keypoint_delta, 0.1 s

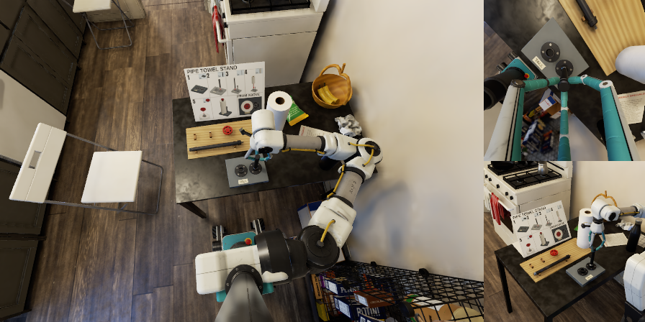R 70 894 376, 0 100 0, 86 1 51, 21, tips 0 -17 198, 14 7 199, -16 9 199. Camera 1075, 0 93 37, 100 0 0

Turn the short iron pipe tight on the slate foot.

R500500500497500499506500501t500526490i465485483m533476482
